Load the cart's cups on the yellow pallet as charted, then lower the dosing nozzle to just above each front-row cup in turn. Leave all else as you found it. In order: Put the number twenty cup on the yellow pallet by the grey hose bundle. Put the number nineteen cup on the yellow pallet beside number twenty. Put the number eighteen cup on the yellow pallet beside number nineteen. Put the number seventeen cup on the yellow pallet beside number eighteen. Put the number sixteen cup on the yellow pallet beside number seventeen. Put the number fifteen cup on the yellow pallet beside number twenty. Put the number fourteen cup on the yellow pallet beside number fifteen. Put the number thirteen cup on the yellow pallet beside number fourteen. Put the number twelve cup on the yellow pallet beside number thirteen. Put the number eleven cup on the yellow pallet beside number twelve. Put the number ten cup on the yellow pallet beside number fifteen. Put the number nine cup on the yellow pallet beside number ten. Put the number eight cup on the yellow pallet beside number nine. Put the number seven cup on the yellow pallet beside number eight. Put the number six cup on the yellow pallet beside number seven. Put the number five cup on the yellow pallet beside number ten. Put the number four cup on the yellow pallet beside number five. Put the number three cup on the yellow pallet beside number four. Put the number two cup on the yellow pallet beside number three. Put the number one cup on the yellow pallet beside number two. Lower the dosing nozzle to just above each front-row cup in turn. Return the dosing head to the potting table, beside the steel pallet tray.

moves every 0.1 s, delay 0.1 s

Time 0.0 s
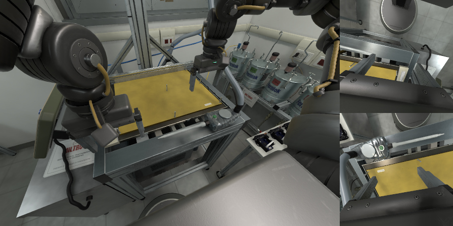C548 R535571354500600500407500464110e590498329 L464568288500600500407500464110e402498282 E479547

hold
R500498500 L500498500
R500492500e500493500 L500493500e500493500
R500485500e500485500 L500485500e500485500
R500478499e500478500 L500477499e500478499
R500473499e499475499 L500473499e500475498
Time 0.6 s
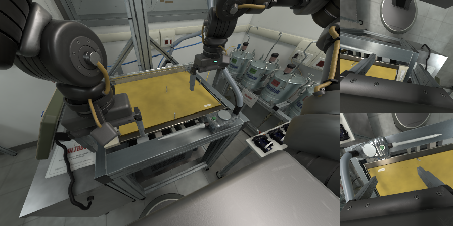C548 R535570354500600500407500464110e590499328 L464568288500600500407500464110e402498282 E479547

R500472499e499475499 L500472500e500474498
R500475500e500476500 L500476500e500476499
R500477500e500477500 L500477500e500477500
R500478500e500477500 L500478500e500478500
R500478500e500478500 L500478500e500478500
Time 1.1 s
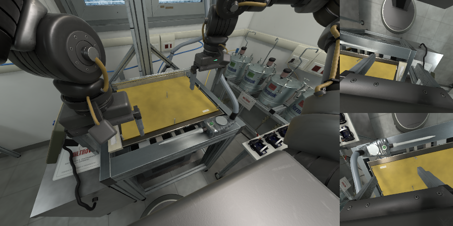C548 R535569354500600500407500464110e590499328 L464567288500600500407500464110e402498281 E479547

R500478500e500478500 L500478499e500479500
R499479500e500479500 L500479500e500479500
R499480500e500479500 L500480500e500480500
R500480500e500480501 L500480500e500480501
R500483500e501481502 L500483500e500482503
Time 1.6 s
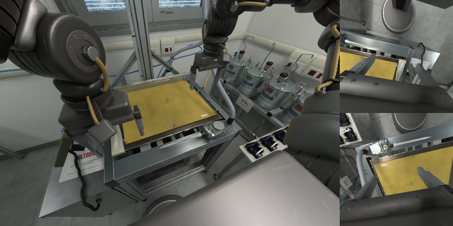C548 R535569354500600500407500464110e590498328 L464566288500600500407500464110e402497281 E479547

R500490500e501487502 L500490500e500488503
hold
hold
hold
hold
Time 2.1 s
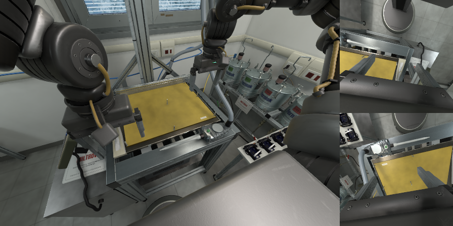C548 R535571354500600500407500464110e590498329 L464568288500600500407500464110e402498282 E479547

R500499499
R500499498500498500460 L500500500501499500460
R498498497501491501460e501491493 L499501502503493498460e494496495
R496496494503481501460e501482486 L499503505505487496460e490491488
R493493490505469501464e502480483 L499504507506479494460e487485481
R492491486506460501500e505486485 L499504507507474492460e488483479
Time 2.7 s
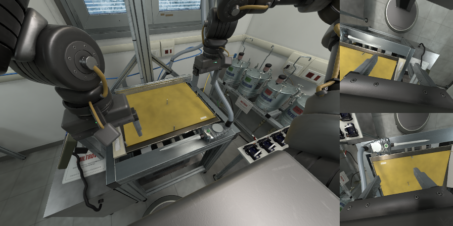C548 R534570353500600501410500457091e590495326 L464569288501600502409502459098e400496280 E479547

R492490485506455501500e508491488 L499504508508469491460e489490484
R494491485505453500500e508494490 L500505509508467491460e491498493
R495492486505453499500e506494490 L501505510507465490467e494502498
R495492487505452498500e505493491 L501505509505464490500
R495491486506453497500e503493491 L500504507504465490500
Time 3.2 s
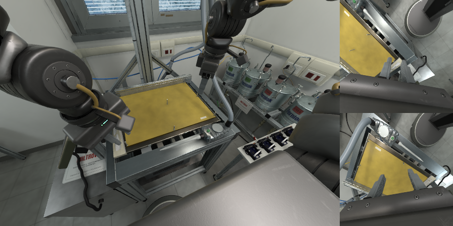C548 R531566346495599509469507405062e593490320 L464572293510598520447522418018e396492274 E479547

R495491485505452496500e502494492 L500504505504465490500
R497491486505452495500e501494492 L501504505503466491500
R498492488505453494500e500493492 L501504505502467491500
R499492489504453494500e499493492 L500504505501466491500
R499492489503453493500e499493492 L500504505501465490500e511493500
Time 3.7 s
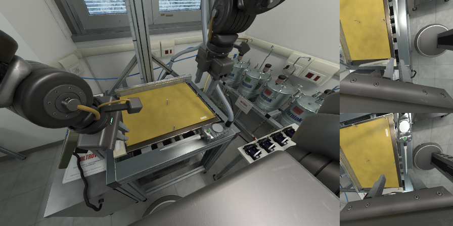C548 R529562340493599513550515415062e594487316 L464574296510594532506531405014e398492275 E479547

R499492489503453493500e499493493 L499504505501465490500e515486494
R499492489503453493500e498493493 L499504505501464490500e517485494
R499491489503452493500e498493493 L499504506501463490500e517490498
R500491489502452492500e497493493 L499505506501463490500e517495502
R500491490501452492500e497493493 L498505507502463490500e517496503
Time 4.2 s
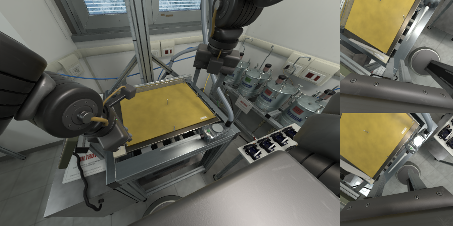C548 R528558334495599513598508480062e594483312 L464576299504592538565526429014e405487274 E479547

R500492491500453492500e497493493 L496505507502463491500e517497504
R500491491500453493500e497493493 L496505507501463491500e517497504
R500491491500452493500e497493493 L497505507501463491500
R500491490499452493500e497493493 L497505507502463491500
R500491491499452494500e497494493 L496504508502463492500
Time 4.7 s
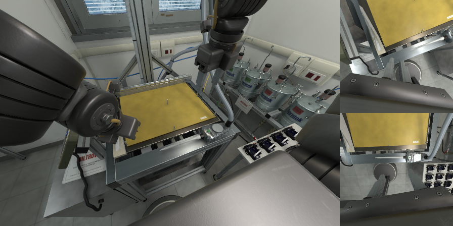C548 R528553329498599511580495560062e592479308 L462579303494592540598513484014e413485276 E479547

R500491491498452494500e498494493 L496504509502463492500e518495500
R500491491498452495500e497494493 L497505509502463492500e518493498
R500491491498452495500e498497497 L497505508502463492500e515497501
R500491491498453496500 L498505508501464491500e510503505
R499491491497452496500 L498505509501464491500
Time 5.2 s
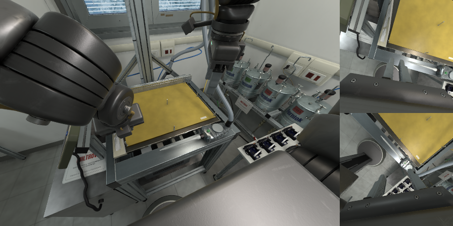C548 R528549325501600507508493599062e591477305 L461581307482592535588499547014e422484276 E479547

R499492492497452497500 L498506511500463491500
R499492491497452498500 L499507511498463491500
R499492491497452499500e500496493 L501507510497463491500
R500493492497455499500e500496492 L502506510496465491500
R500493493498458499500e500497493 L503506511495467491500
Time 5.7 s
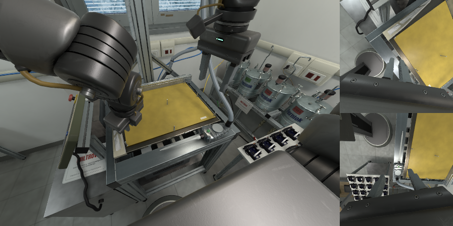C548 R528545320501600503431498573062e591475303 L460585312479596520540490591014e423489282 E479547

R500494493498461500500e501498495 L503506511494470490500
R499495494498464500500e502498495 L503505510494473490500
R500497495499471500500 L502504509494479492500
R500497496500479500500 L502503506495486494500
R500498498500489500500 L502502503498493497500
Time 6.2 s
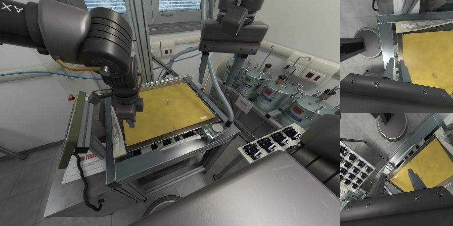C548 R528542317500600500401500516062e591474300 L462587317489599501490497600014e419497287 E479547

hold
R500500499 L500500500500500500500
hold
hold
R500500500 B500500498
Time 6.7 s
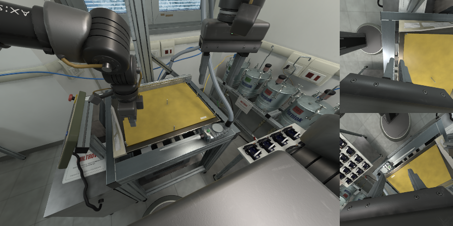C548 R528541316500600500400500507062e591474299 L462588318491600499484500599014e417499288 E479547

L500499500 B500500492
B500500483
B500500475
R502500500 L502500500 B500500467
B500500460
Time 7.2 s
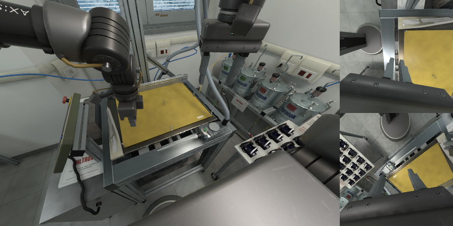C548 R528541316501600500400501507062e592474299 L462588318491600499484500599014e418498288 E479547

B500500453
B500500447
R501500499 B500500441
B500500435
L501500500 B500500430
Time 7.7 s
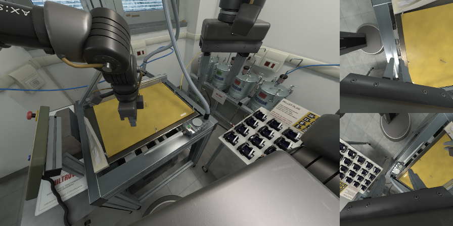C548 R528541316501600500400500507062e592474299 L462588318491600499484500599014e418498288 E479547

B500500426
B500500424
B500500421
B500500420
L500499499 B500500418
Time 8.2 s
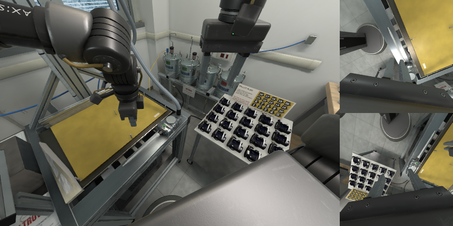C548 R528542316500600500400500507062e592474299 L462588318491600498484500599014e418499288 E479547

B500500417
B500500419
B500500421
B500500424
B500500427
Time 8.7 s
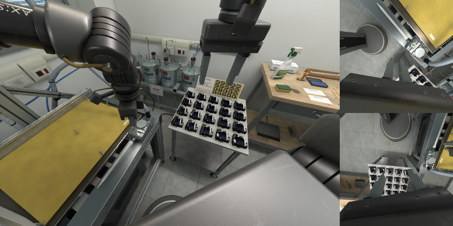C548 R528542316500600500400500507062e591474299 L462588318491600498484500599014e418498288 E479547

B500500431
B500500435
B500500441
B500500447
B500500454
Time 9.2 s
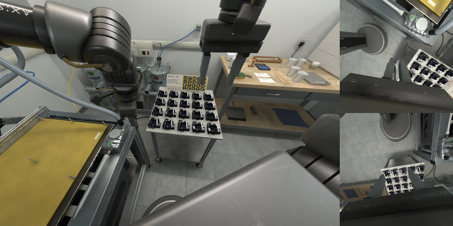C548 R528542316500600500400500507062e591474299 L462588318491600498484500599014e418498288 E479547

B500500460
B500500468
B500500476
R498500500 L499500500 B500500484
L498500499 B500500492
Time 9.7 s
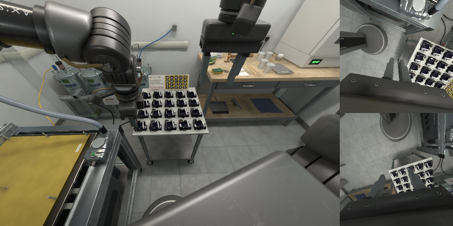C548 R528541316500600500400500507062e591474299 L462588318491600499484500599014e418498288 E479547

B504500494
B514500485
B527499470
R501501505 L501502505 B539498456
B549498447
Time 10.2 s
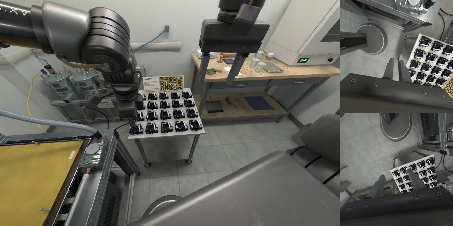C548 R528541317501600501400500507062e591474302 L462587319491600499484499599014e418499290 E479547

B557497440
B560496433
B561496432
B558497437
B552497443
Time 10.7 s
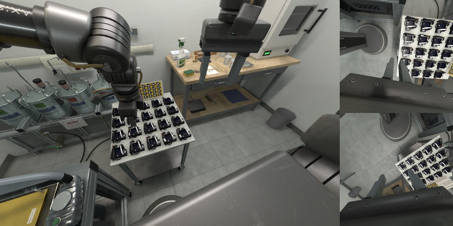C548 R528541316501600500400501507062e592474299 L463588318491600499484500599014e418498288 E479547

B543498452
B533499465
L500498496 B520499479
R499498495500500500500 B507499490
L499498495 B500499489
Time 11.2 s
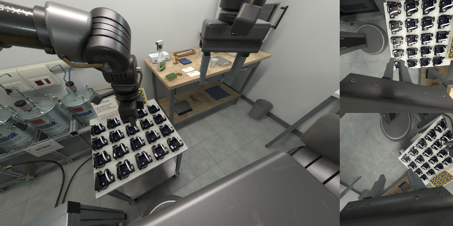C548 R528542316500600500400500507062e592474298 L462588318491600498484501599014e418498286 E479547

B499499476
L501499499 B500499460
R503501502 B500499447
L503501503 B500499438
B500499432
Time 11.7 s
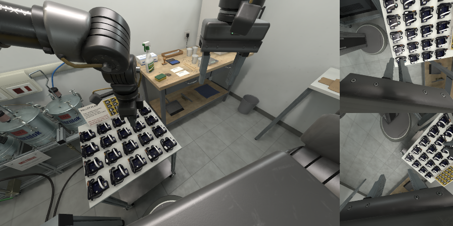C548 R528541316501600500400501507062e592474300 L462588318492600499484500599014e418498288 E479547

R501499498 L501499498 B500499429
B499499430
B499499436
B500499444
B500499455
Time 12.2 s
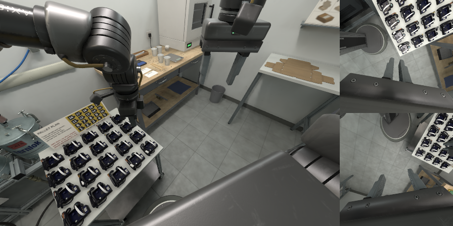C548 R528541316500600500400500507062e591474300 L462588318491600499484500599014e418499288 E479547

R498500500 B500499468
L498500499 B499499483
R497500499
L497500499
hold
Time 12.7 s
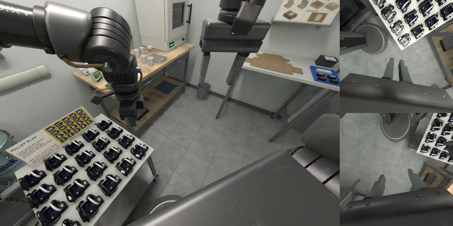C548 R528541316500600500400500507062e591474300 L462588318491600499484500599014e417498288 E478547

hold
hold
hold
R500499499
hold
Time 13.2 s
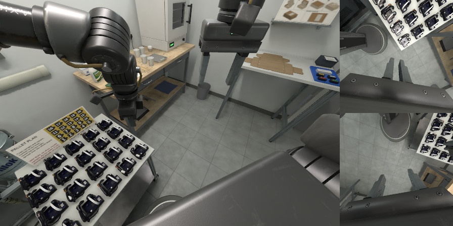C548 R528542316500600500400500507062e591474300 L462588318491600499484500599014e417499288 E479547

hold
hold
hold
B500500500 E507502
E526509
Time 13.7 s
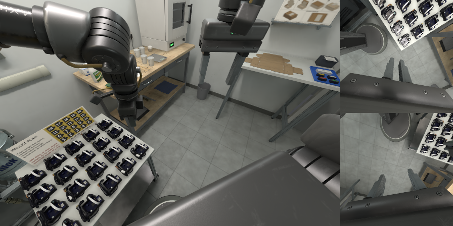C548 R528541316500600500400500507062e591474299 L462588318491600499484500599014e417498288 E479547

E544515
E549517
E535512
hold
hold
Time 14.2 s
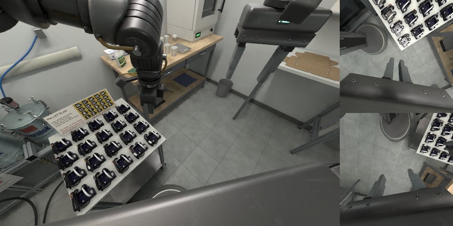C552 R544540310500600500403500526062e603473281 L480586324491600500504500600014e430497303 E490551

hold
hold
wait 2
L494509503500497500500
L488519508500493500500
L479533514500488500500
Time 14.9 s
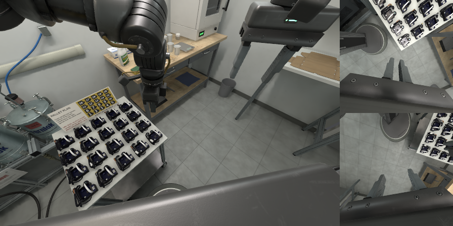C552 R545540309500600500404500528062e604472280 L481587325491600500504500600014e431498305 E491551

L472543519500484500500
L467551521500482500500
L465554522500481500500e477539515
L465555522500480500500e478540513
L465555522501480500500e479541511
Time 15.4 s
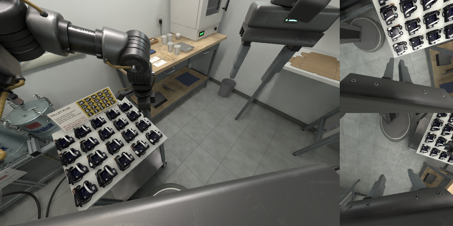C552 R545540309500600500404500527062e604472279 L467609334491600497477501597014e422514312 E491551

L466555522501479500500e479542509
L467553521501479500500
L473546517500480500500
L479540513500483500500
L482539512501488500500
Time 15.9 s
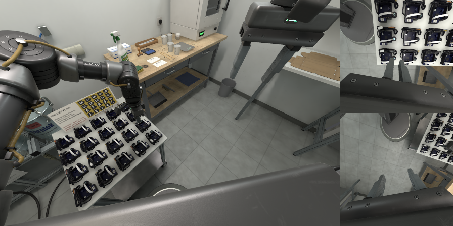C552 R545540309500600500404500528062e604472279 L451636344493600494444501583014e413535317 E491551

L482543513501493500500
L481548512501495500500e501535503
Re500500500 L482550512501496500500e505536501
L487542509501497500500
L493530505500498500500
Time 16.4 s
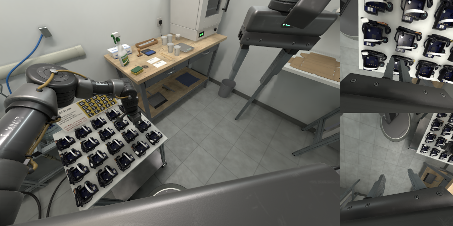C552 R545541309500600500404500527062e604473280 L442659351494600494433500574014e412554318 E491551

L497512503
hold
L500500500501500500500
hold
hold
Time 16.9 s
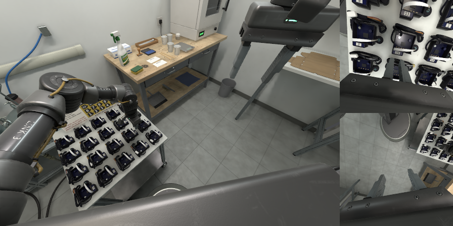C552 R545540309500600500404500528062e604472280 L440666352494600494432500573014e413559318 E491551

L496500492
L492500483500499500500
L487502475
L486505473
L489512478500500500500
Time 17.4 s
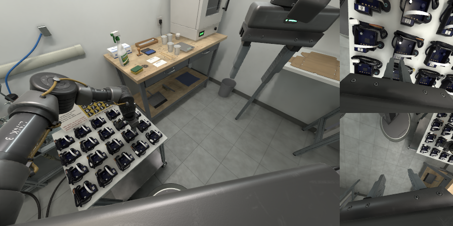C552 R545540309500600500404500527062e604473280 L437666346494600494431500572014e407558317 E490551

L494518487
L498522495e499520497
L499523499e500523496
L499522500e504520498
L499518500500500500486
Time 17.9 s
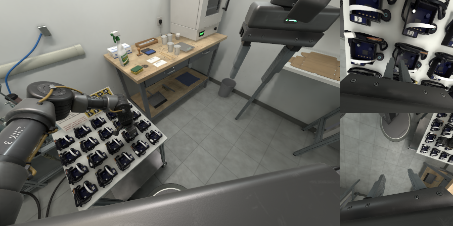C552 R545540309500600500404500527062e604472279 L433675340494600494431500572014e403565314 E491551

L500510500
L500504499
hold
hold
hold
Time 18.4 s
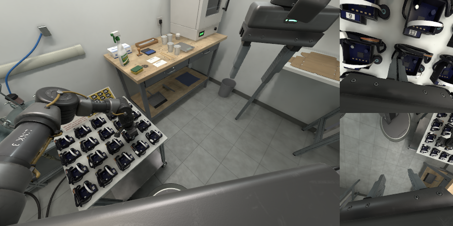C552 R545540309500600500404500527062e604472280 L433680341494600494431500572002e404569314 E491551

L500490500
L500477499
L500458500
L501445500
L500436500e488453500
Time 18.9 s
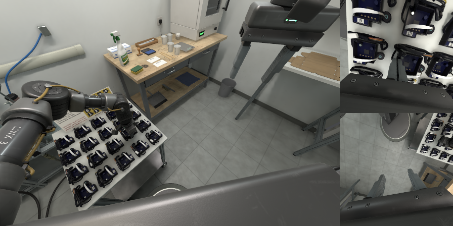C552 R545540309500600500404500527062e604472279 L433668340494600494431500572002e401563314 E491551

L500432499e490449497
L502430498e491448495
L506430496499501500500e493451493
L512432491499506500500e500452493
L520435486500512500500e507451493
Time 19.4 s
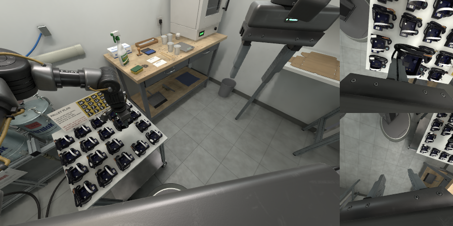C552 R545540309500600500404500527062e604472279 L435635339494600495432500573002e395539312 E491551

L529440480500518501500e518445493
L535444476499520501500e524448493
L538447474499521500500e525453491
L538448474499522500500
L536451475499521500500
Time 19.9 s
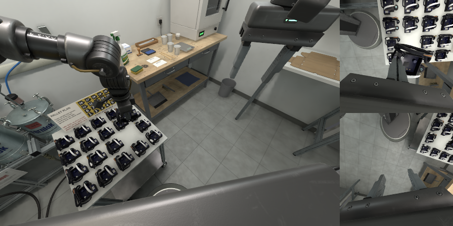C552 R545540309500600500404500527062e603472280 L450606329492600497458499591002e403514308 E490551

L533456477499519500500
L525467482500514500500
L518477488500510500500
L509488494
L503496498499502500500
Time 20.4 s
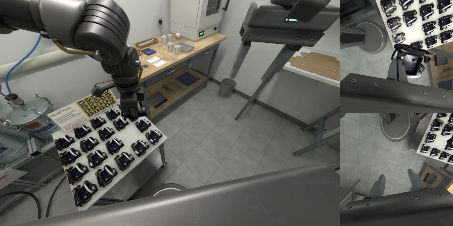C552 R545540309500600500404500527062e603472280 L463589320491600499482499598002e412499303 E491551

hold
hold
hold
B500500502
B500500508
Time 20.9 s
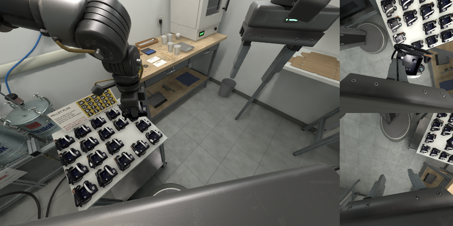C552 R545540309500600500404500527062e604472279 L463588320491600498483500599002e413499303 E491551

B500500516
B500500525
B500500534
R498500500 B500500542
L499499499 B500500549
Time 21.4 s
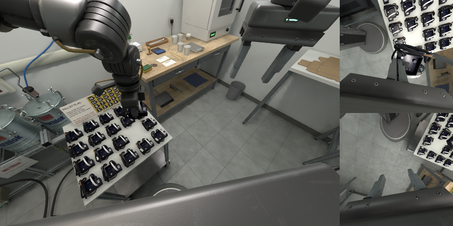C552 R545540309500600500404500527062e605472278 L463588320491600498483500599002e415499304 E490551

L499499499 B500500555
B500500562
B500500566
B500500571
R499499500 L499500499 B500500575
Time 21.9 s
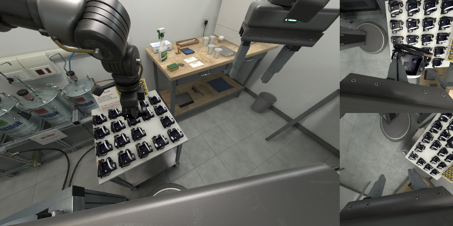C552 R545540309500600500404500527062e605472277 L463588319491600498483500599002e415499305 E490551

L499500499 B500500578
B500500580
R499500499 B501500582
B501500582
B500500581
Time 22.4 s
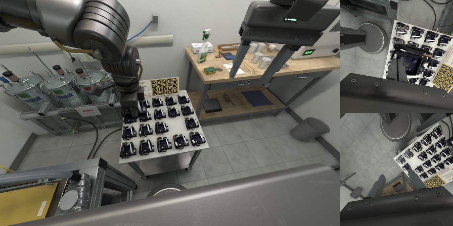C552 R545540309500600500404500528062e605472276 L463588319491600498483500599002e415499306 E491551

B500500577
B500500576
B500500572
B500500567
B500500562
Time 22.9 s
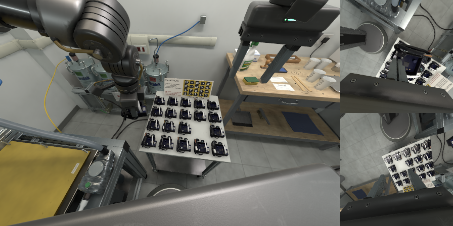C552 R545540309500600500404500527062e605472277 L463588319491600498483500599002e415499305 E491551

B500500556
B500500550
R501500499 L501499500 B501500543
B501500535
B500500526
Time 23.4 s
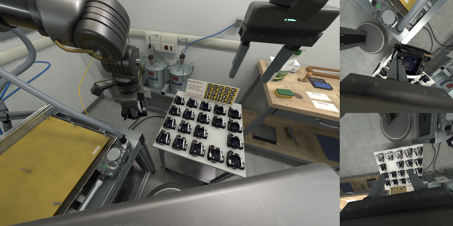C552 R545540309501600500404501527062e604472278 L463588319491600498483500599002e414499304 E491551

R502500500 L501500500 B500500518
L502500499 B500500509
hold
hold
hold
